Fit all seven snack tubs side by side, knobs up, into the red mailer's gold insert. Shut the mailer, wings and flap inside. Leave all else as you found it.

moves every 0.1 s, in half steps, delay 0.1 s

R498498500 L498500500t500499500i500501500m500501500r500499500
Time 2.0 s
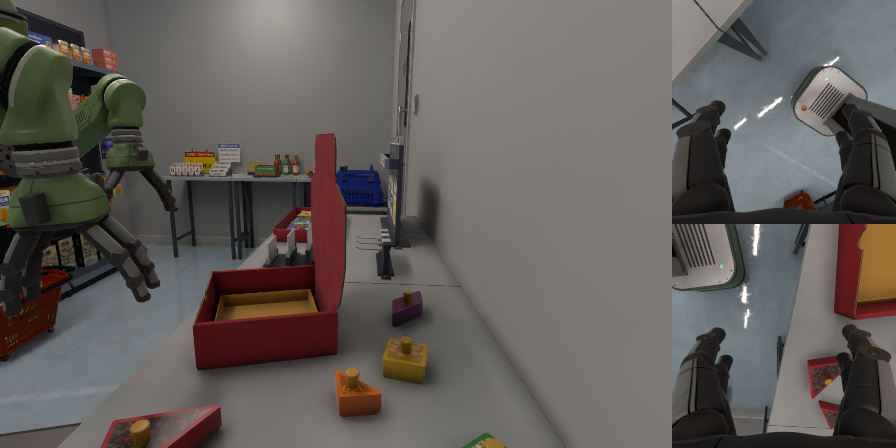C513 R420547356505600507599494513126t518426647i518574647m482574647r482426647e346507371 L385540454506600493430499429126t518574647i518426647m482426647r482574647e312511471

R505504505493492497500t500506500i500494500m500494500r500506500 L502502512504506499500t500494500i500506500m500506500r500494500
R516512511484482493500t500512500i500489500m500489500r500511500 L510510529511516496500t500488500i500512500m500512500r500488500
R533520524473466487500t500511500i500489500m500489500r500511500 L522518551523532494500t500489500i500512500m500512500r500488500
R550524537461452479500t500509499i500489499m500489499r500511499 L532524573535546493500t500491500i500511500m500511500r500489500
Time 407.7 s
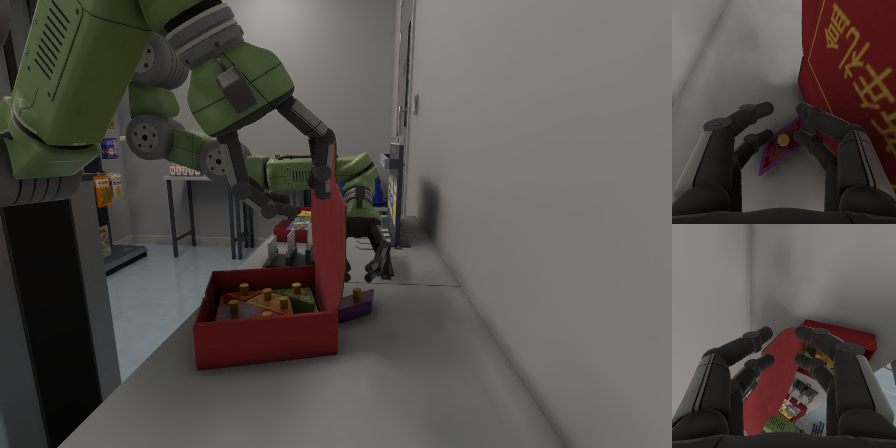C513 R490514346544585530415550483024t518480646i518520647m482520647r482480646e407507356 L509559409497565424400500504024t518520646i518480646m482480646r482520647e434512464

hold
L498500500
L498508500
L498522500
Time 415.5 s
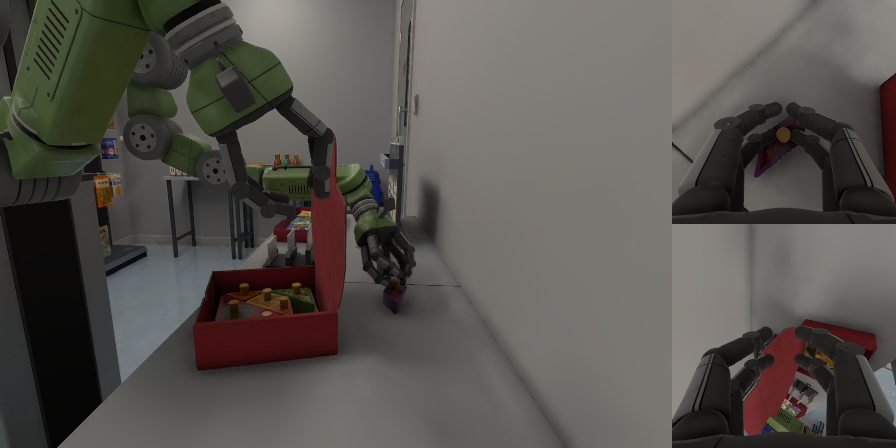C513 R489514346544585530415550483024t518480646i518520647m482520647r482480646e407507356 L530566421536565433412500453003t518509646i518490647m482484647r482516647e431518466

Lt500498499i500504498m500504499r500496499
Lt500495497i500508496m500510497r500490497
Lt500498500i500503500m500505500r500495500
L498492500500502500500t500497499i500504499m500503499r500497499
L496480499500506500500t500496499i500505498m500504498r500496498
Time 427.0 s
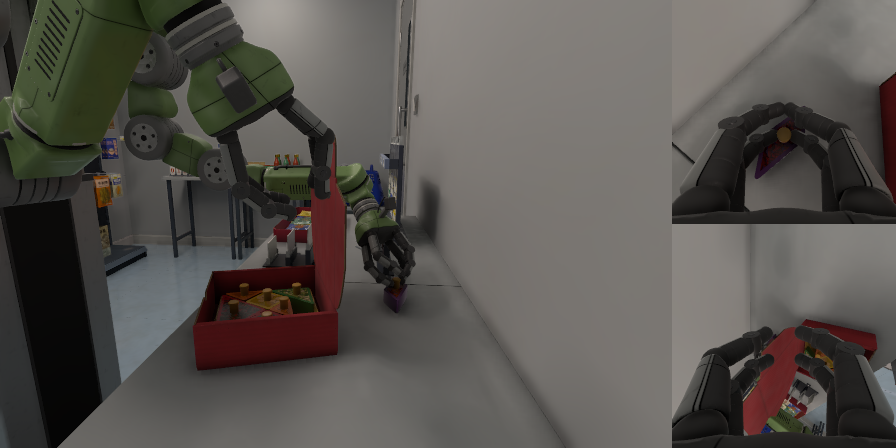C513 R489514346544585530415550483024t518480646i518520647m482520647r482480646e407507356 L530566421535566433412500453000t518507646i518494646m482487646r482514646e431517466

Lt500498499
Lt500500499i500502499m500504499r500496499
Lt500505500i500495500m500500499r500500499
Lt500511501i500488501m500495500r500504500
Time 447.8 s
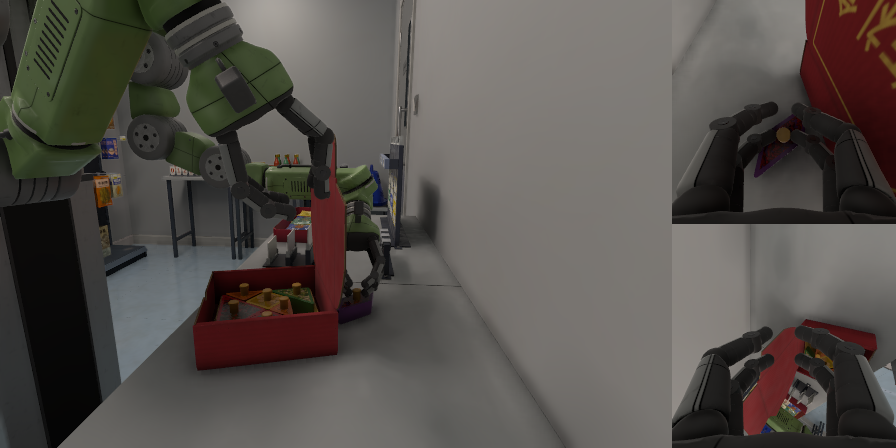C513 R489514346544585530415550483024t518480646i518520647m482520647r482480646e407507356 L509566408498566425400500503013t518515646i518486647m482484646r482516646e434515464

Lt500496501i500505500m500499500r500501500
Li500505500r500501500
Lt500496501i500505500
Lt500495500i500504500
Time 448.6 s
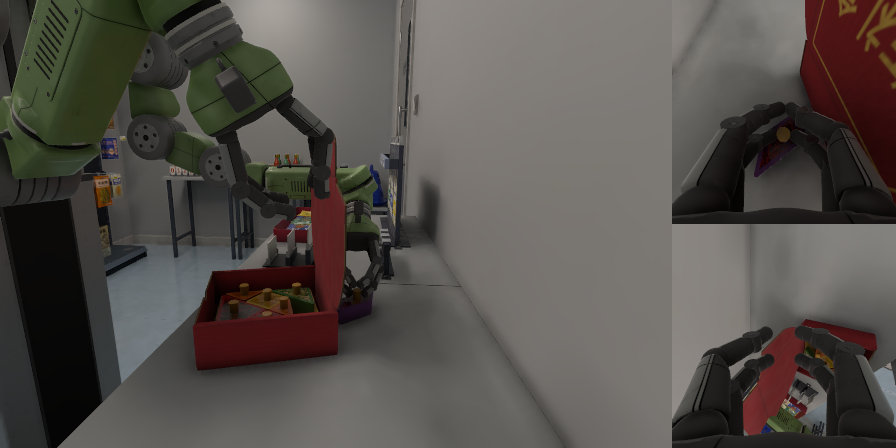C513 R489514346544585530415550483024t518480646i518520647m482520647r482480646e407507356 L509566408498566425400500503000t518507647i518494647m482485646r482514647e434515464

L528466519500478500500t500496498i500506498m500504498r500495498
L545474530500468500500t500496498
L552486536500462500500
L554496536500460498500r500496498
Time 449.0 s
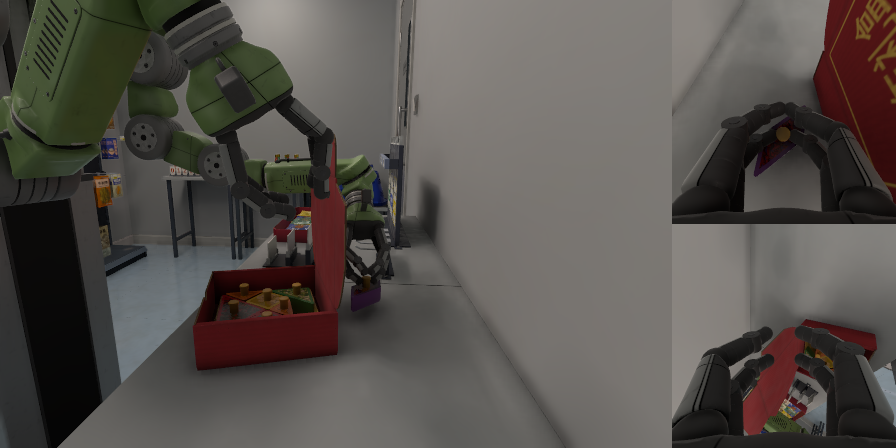C513 R489514346544585530415550483024t518480646i518520647m482520647r482480646e407507356 L515561412509566425401500488000t518507647i518495647m482485646r482513647e433514465

L554508534500462498500
L551516531500464498500
L535526524500472500500i500505497
L519530515500482500500t500497498
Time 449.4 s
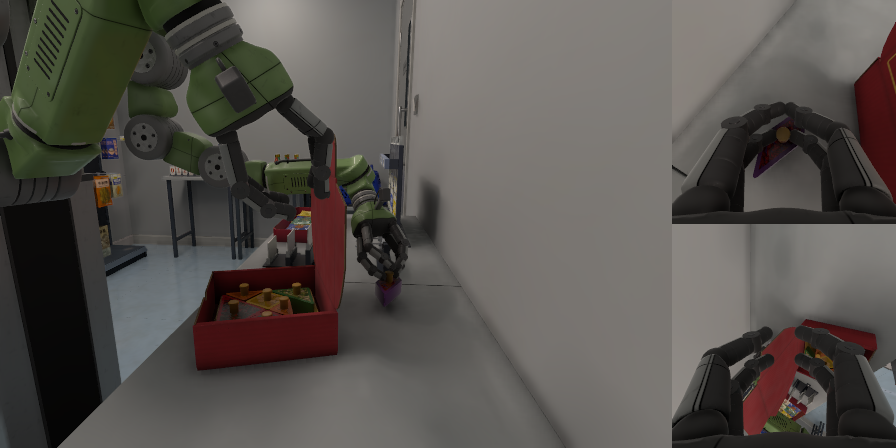C513 R489514346544585530415550483024t518480646i518520647m482520647r482480646e407507356 L527562419528566430407500462000t518507647i518495647m482485646r482514646e432516466

L505520505
Li500505498
L498500500
hold
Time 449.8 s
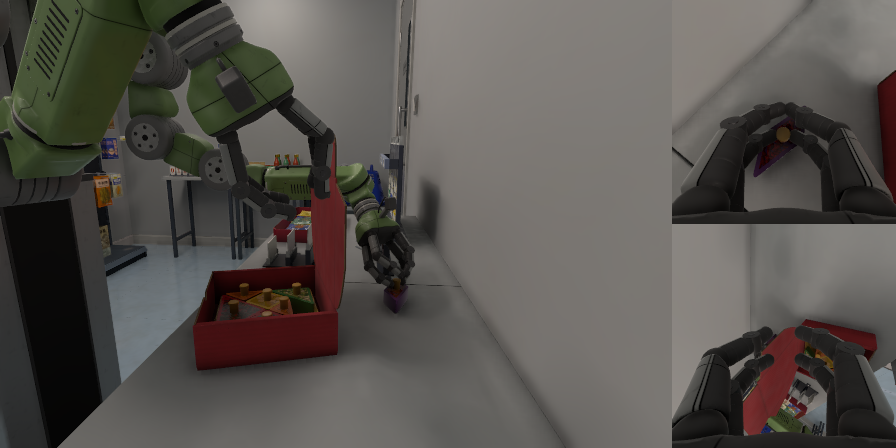C513 R489514346544585530415550483024t518480646i518520647m482520647r482480646e407507356 L530566421534566433411500455000t518507646i518495646m482485646r482514646e432517466

L498498500
Li500504498
Lt500497499
hold
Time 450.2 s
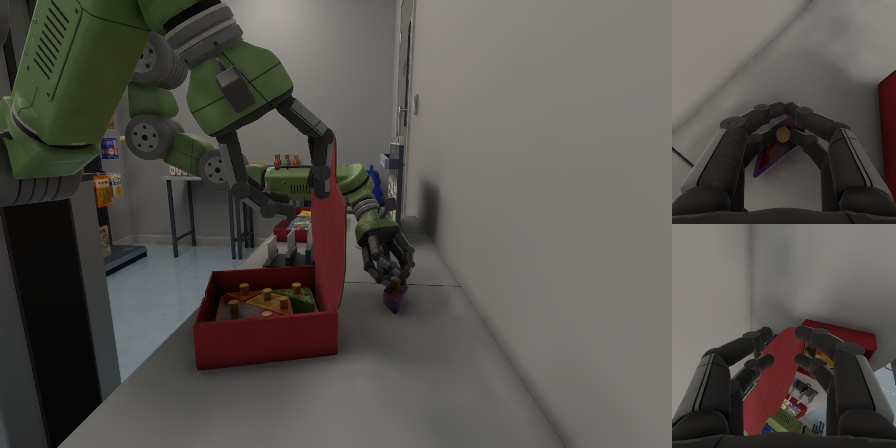C513 R489514346544585530415550483024t518480646i518520647m482520647r482480646e407507356 L530566421534566433411500455000t518507646i518495646m482485646r482514646e432517466

hold
hold
hold
Lt500498499
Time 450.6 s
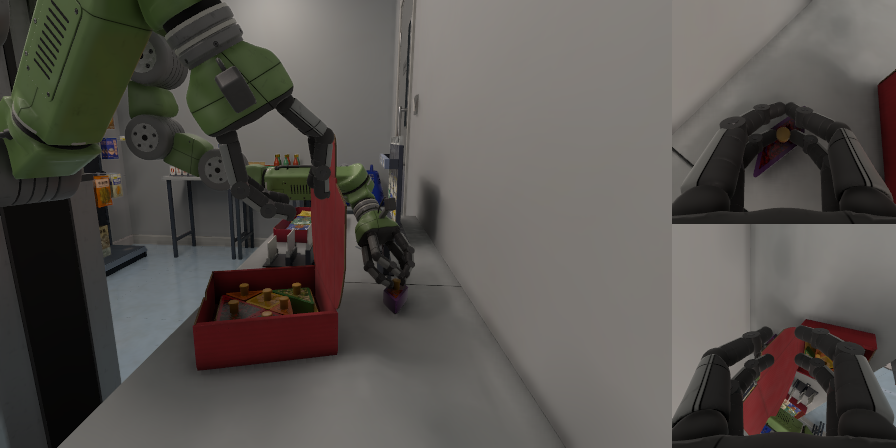C513 R489514346544585530415550483024t518480646i518520647m482520647r482480646e407507356 L530566421534566433411500455000t518507646i518495646m482485646r482514646e432517466

Lt500502499i500499499m500502499r500498499
Lt500509500i500490500m500498500r500503500
Lt500513500i500484501m500495500r500506500
Lr500506500
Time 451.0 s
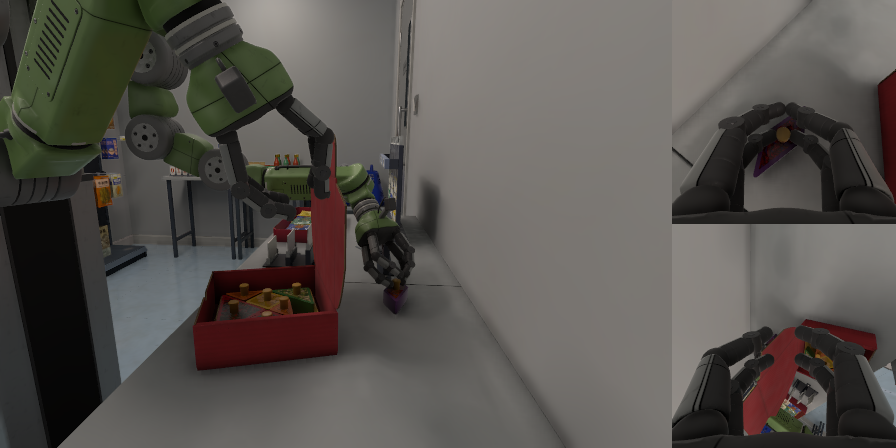C513 R489514346544585530415550483024t518480646i518520647m482520647r482480646e407507356 L530566421534566433411500455001t518510646i518493646m482484646r482515646e432517466

hold
L498496500i500497500
L498480500
L498462498
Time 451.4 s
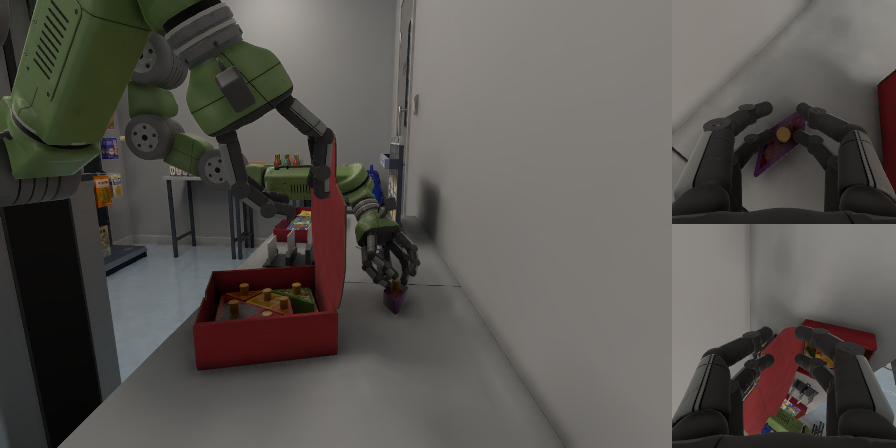C513 R489514346544585530415550483024t518480646i518520647m482520647r482480646e407507356 L530566421534566433411500455026t518521646i518479647m482480646r482520646e432517466

L495452495t500499500i500501499
L492458491i500501500
L498482498500496500500
L504508507
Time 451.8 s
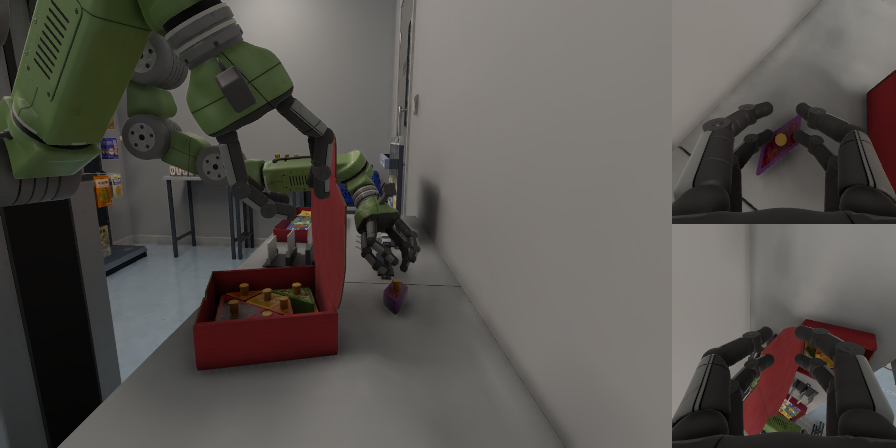C513 R489514346544585530415550483024t518480646i518520647m482520647r482480646e407507356 L530558420534566433411500455024t518520646i518480646m482480646r482520646e431515466

L502514508500496500500
hold
hold
L498498500
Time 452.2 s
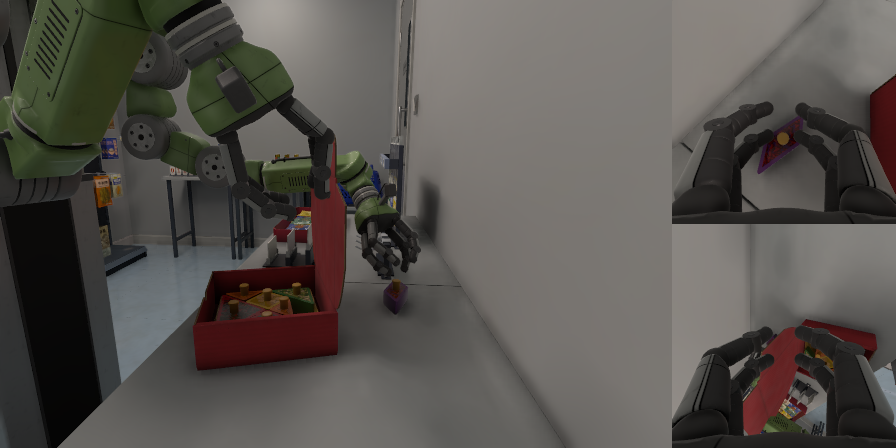C513 R490514346544585530415550483024t518480646i518520647m482520647r482480646e407507356 L530559421536566434412500452024t518520646i518480647m482480646r482520646e431516466

L498502500
L498514500
L500526500
L500530500
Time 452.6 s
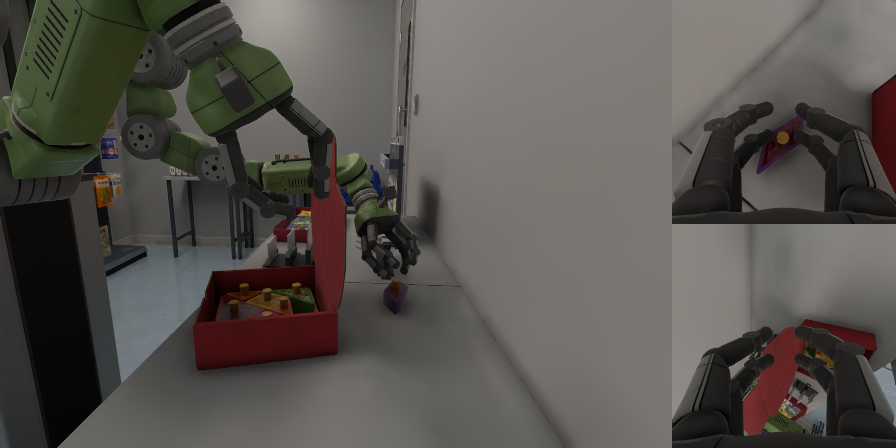C513 R489514346544585530415550483024t518480646i518520647m482520647r482480646e407507356 L530561421536566434412500452024t518520646i518480647m482480646r482520646e431516466

L498528500
L498516500
hold
L498498500
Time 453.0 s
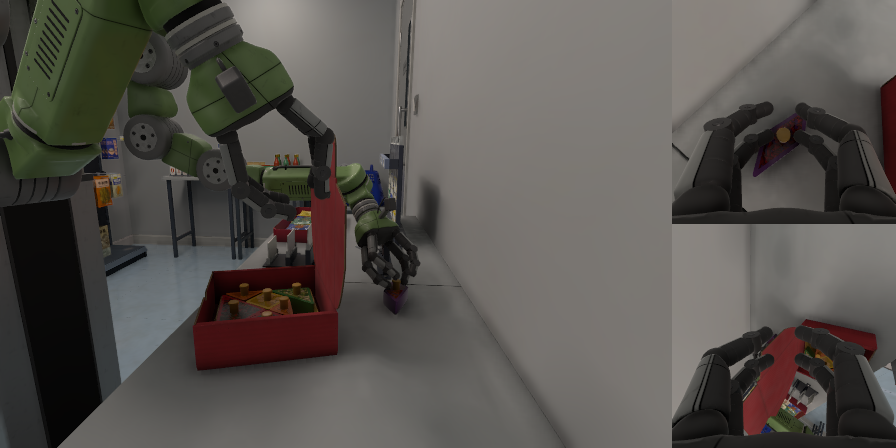C513 R489514346544585530415550483024t518480646i518520647m482520647r482480646e407507356 L530566421536566434412500452024t518520646i518480647m482480646r482520646e431517466

hold
Lt500498500i500503500m500502500r500498500
Lt500496500i500505500m500504500r500495500
Li500506500
Lt500496500i500506500m500504500r500495500
Lt500496500i500506500m500504500r500495500
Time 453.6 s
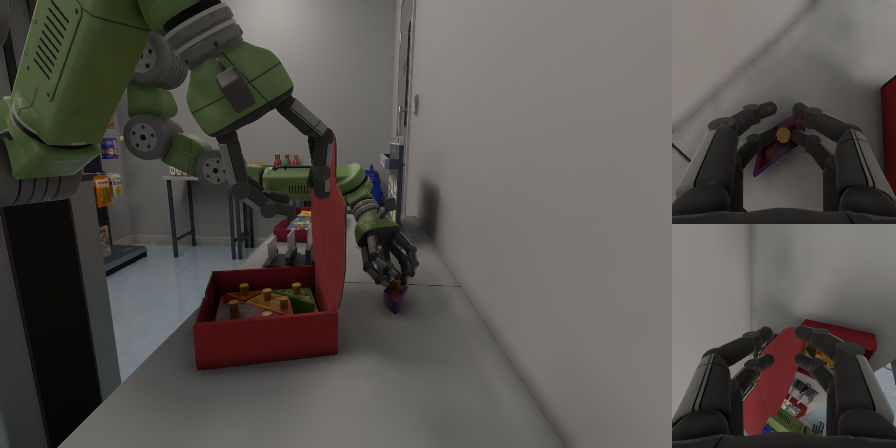C513 R489514346544585530415550483024t518480646i518520647m482520647r482480646e407507356 L530566421536566434412500452016t518516646i518485647m482483646r482516647e431517466

Lt500496500i500506499m500504500r500495500
Lt500496501i500506500m500499500r500500499
Lt500496501i500505500m500499500r500501500
Lt500496500i500505500
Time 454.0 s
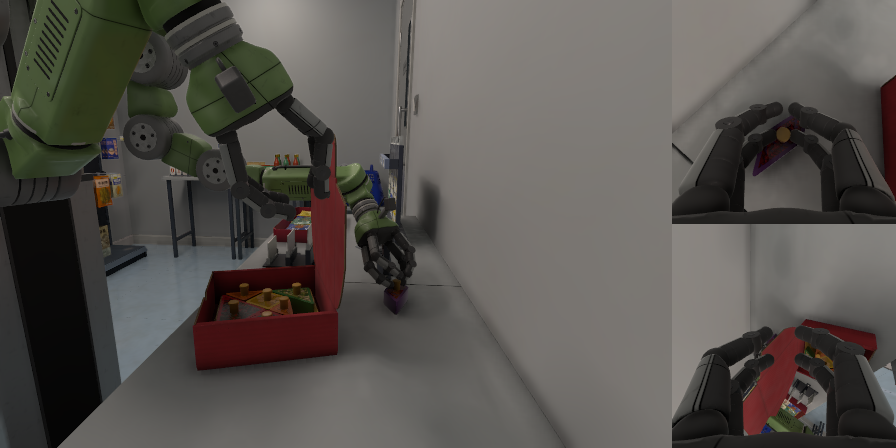C513 R489514346544585530415550483024t518480646i518520647m482520647r482480646e407507356 L530566421536566434412500452004t518511647i518491647m482484647r482515647e431517466

Lt500494500
Lt500498499i500502499m500503499r500497499
Lt500495498i500507497m500509497r500491497
L496496499500502500500t500496500i500502500m500505500r500494500
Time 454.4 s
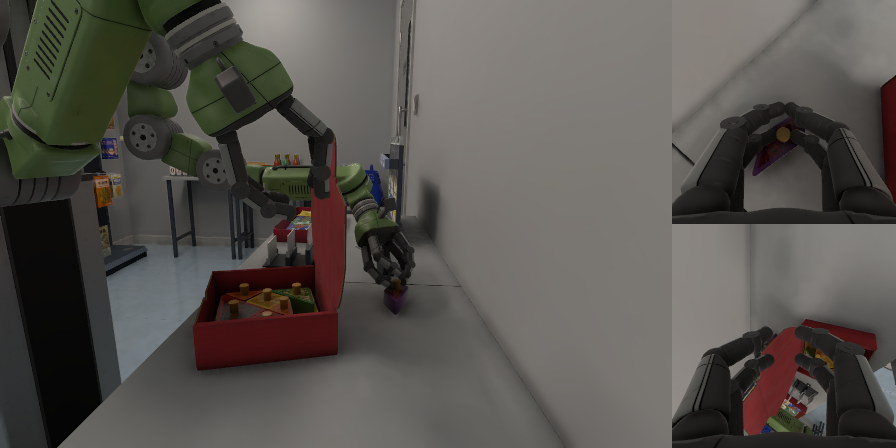C513 R489514346544585530415550483024t518480646i518520647m482520647r482480646e407507356 L530566421536566434412500452000t518508647i518494647m482484647r482515647e431517466

L489482496500508498500t500497499i500504499m500503499r500497499
L479468488500516498500t500496498i500505498m500504498r500495498
L456470474500532500500
L433480460500548500500i500506497
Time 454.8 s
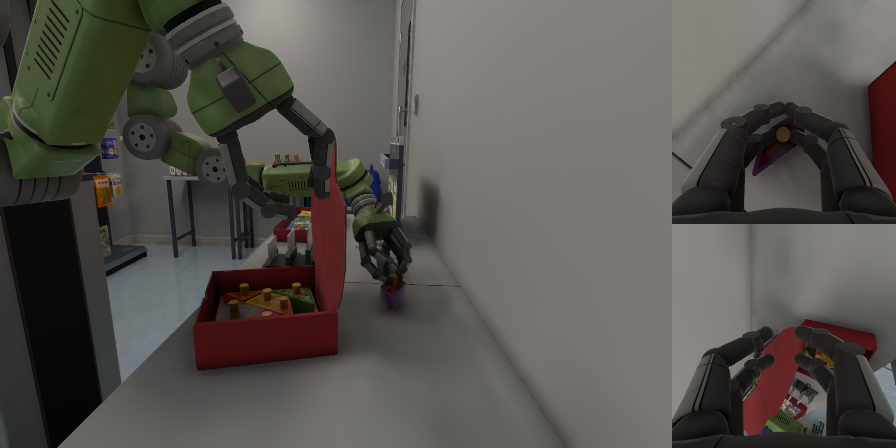C513 R489514346544585530415550483024t518480646i518520647m482520647r482480646e407507356 L527563419531566431408501460000t518507647i518494647m482485646r482514647e431517466

L422494455500556500500r500496498
L424506456500554500500
L447520468500540502500
L470530482500524502500
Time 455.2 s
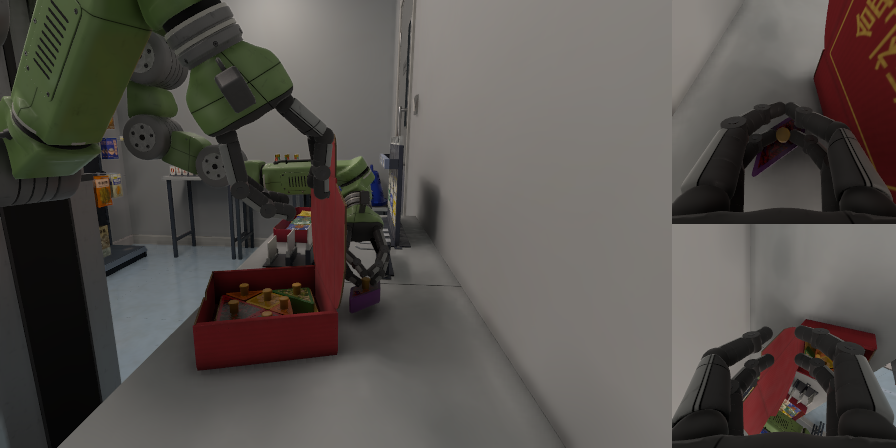C513 R489514346544585530415550483024t518480646i518520647m482520647r482480646e407507356 L512562409504566425400501495000t518507647i518495647m482485646r482514646e432515465

L487522495i500505498
L494508499500504500500t500497499
Li500504498
hold
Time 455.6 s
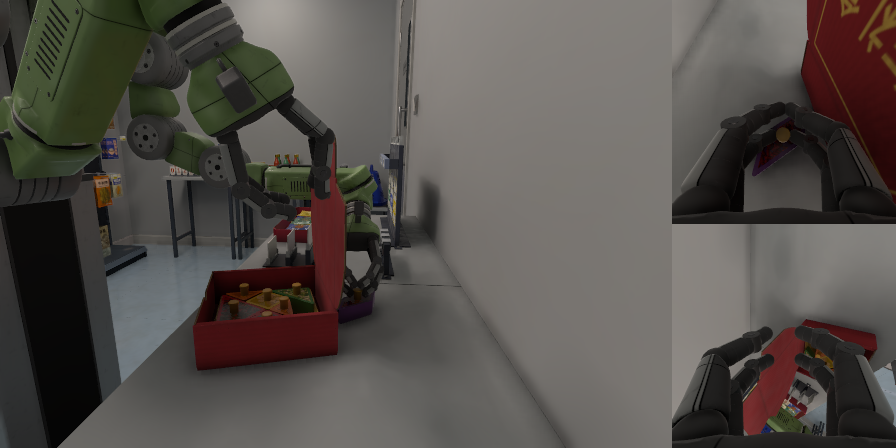C513 R490514346544585530415550483024t518480646i518520647m482520647r482480646e407507356 L509566408498566425400500503000t518507647i518495647m482485646r482514646e434515464

hold
Lt500497498
hold
hold
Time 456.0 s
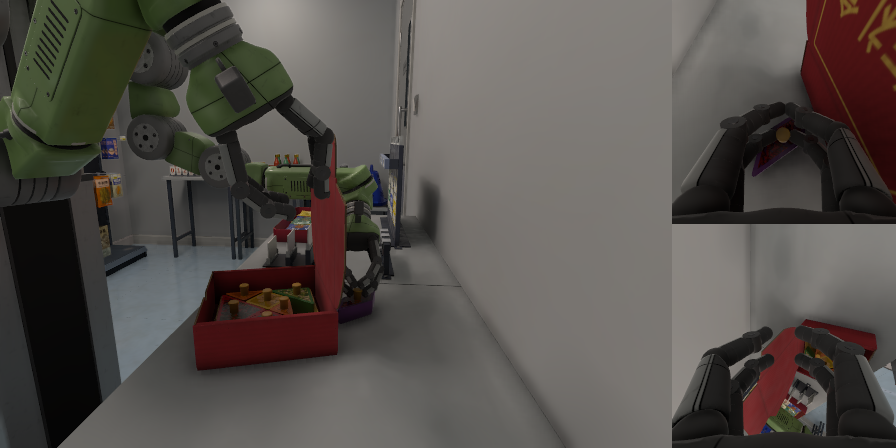C513 R489514346544585530415550483024t518480646i518520647m482520647r482480646e407507356 L509566408498566425400500503000t518507646i518494647m482485646r482514646e434515464

Lt500498499i500504498
Lt500502499i500499499m500502499r500498499
Lt500509500i500490500m500498500r500503500
Lt500513500i500485500m500495500r500506500
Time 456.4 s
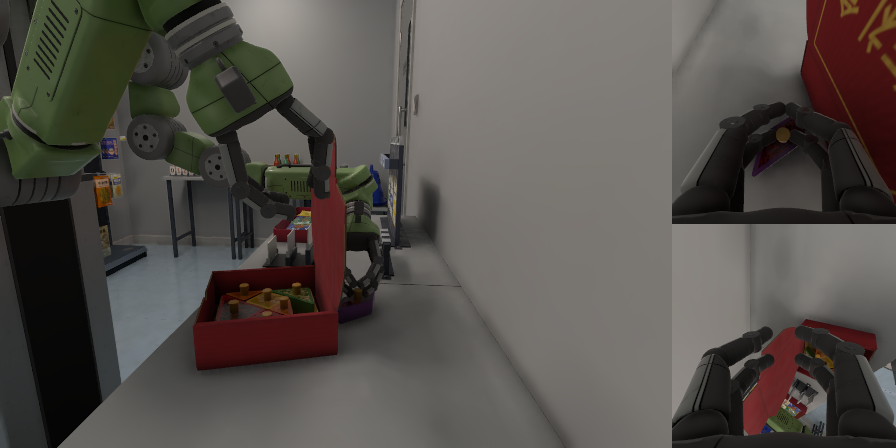C513 R489514346544585530415550483024t518480646i518520647m482520647r482480646e407507356 L509566408498566425400500503000t518509646i518494646m482485646r482514646e434515464

Lt500511501i500486501
Lr500504501
L498496502r500502500
L498484502i500499500r500501500
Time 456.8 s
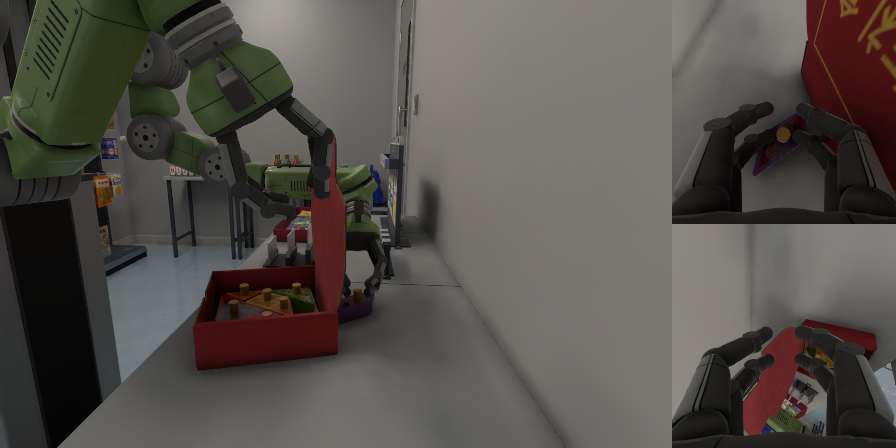C513 R489514346544585530415550483024t518480646i518520647m482520647r482480646e407507356 L509566408498566425400500503024t518520646i518480647m482480646r482519646e434515464

L498470502t500499500
L497460507498502500500i500501500
L496462511
L496480503
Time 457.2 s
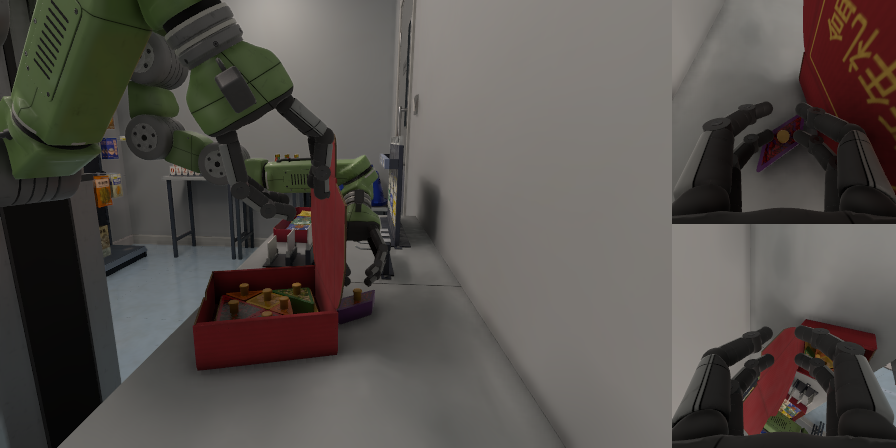C513 R489514346544585530415550483024t518480646i518520647m482520647r482480646e407507356 L509560409498566425400500503024t518520647i518480647m482480646r482520646e434514464

L498498492
L500504492
hold
hold
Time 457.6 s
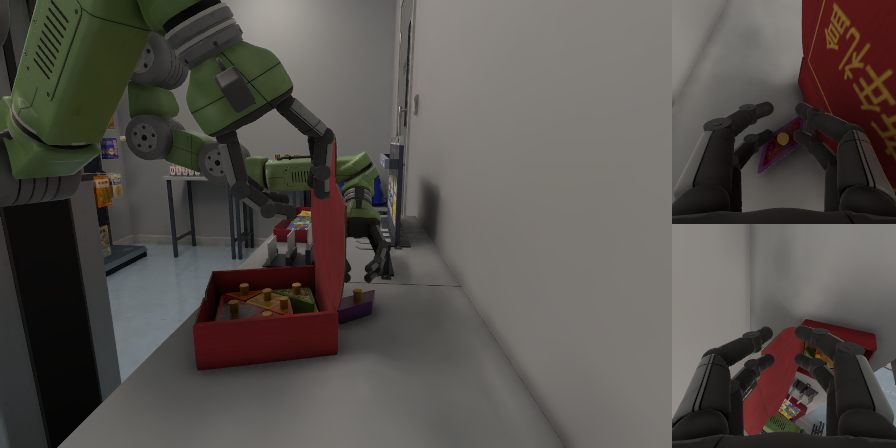C513 R489514346544585530415550483024t518480646i518520647m482520647r482480646e407507356 L509559408497566425400500503024t518520647i518480647m482480646r482520646e434513464

hold
L496514501
L498528500
L498534500
L500528500
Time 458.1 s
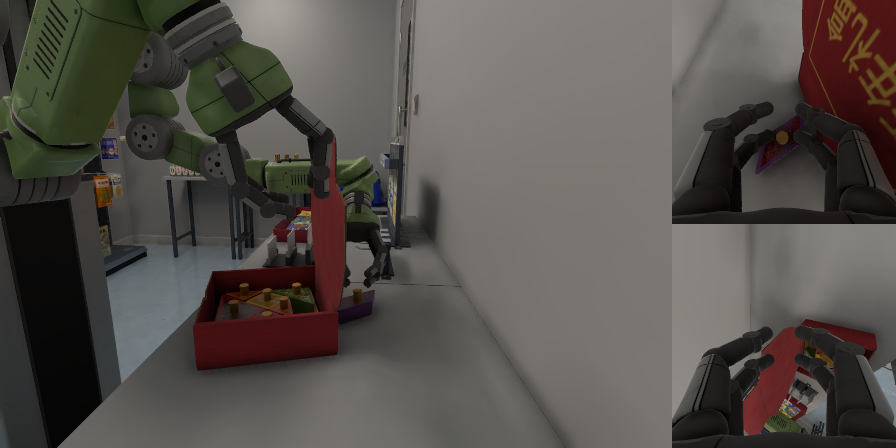C513 R489514346544585530415550483024t518480646i518520647m482520647r482480646e407507356 L509562408497565424400500504024t518520647i518480647m482480646r482520646e434514464

L498518500500500500500
hold
hold
hold
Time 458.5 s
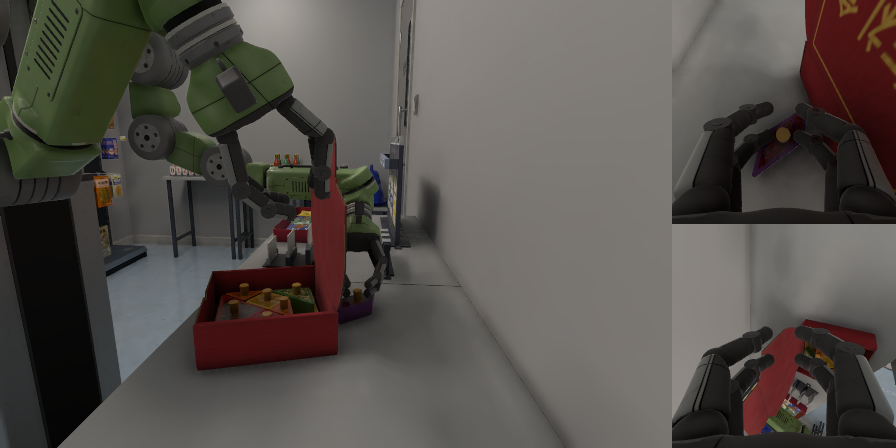C513 R490514346544585530415550483024t518480646i518520647m482520647r482480646e407507356 L509567408497565424400500504024t518520647i518480647m482480646r482520646e435515464

Lt500495500i500505500m500504500r500496500
hold
Lt500495500i500505500r500496500
Lt500495500i500505500m500504500r500495500
Lt500495500i500505500m500504500
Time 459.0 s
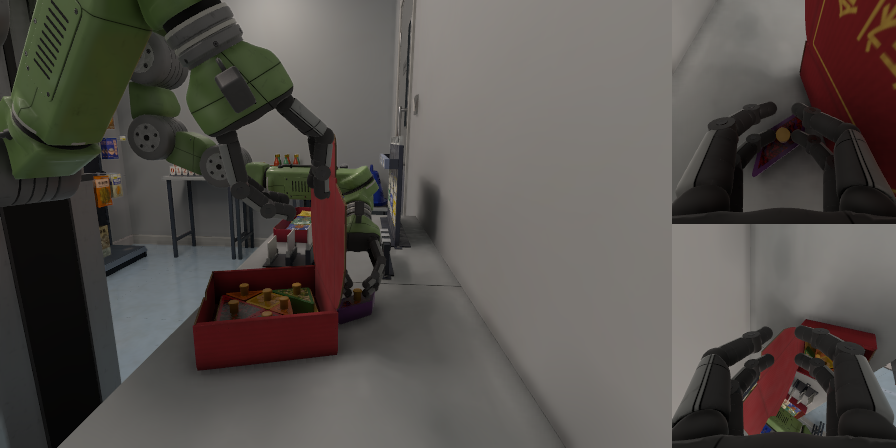C513 R489514346544585530415550483024t518480646i518520647m482520647r482480646e407507356 L509566408497565424400500504015t518515647i518484647m482483646r482517646e435515464

Lt500495500i500505500m500504500r500495500
Lt500495500i500505500m500499500r500501500
Lt500495500i500505500r500501500
Lt500495500i500505500
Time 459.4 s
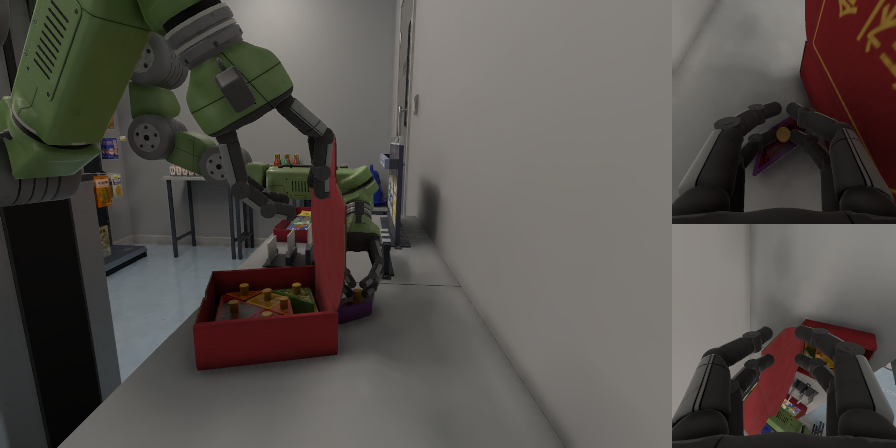C513 R489514346544585530415550483024t518480646i518520647m482520647r482480646e407507356 L509566408497565424400500504005t518510647i518489647m482485647r482514647e435515464

Lt500499499i500502499m500504499r500496499
Lt500496497i500508496m500510497r500489496
Lt500497498i500506497m500508498r500492498
L500490502500498500500r500493498
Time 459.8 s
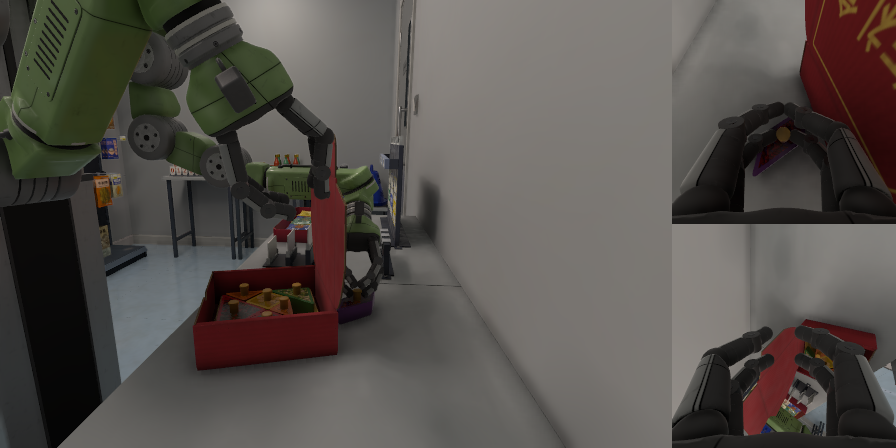C513 R489514346544585530415550483024t518480646i518520647m482520647r482480646e407507356 L509567408497565424400500504000t518506646i518493646m482486646r482513646e435515464

L507476503500494500500
L520470506500486500500
L537472511500478500500
L552480514500472498500
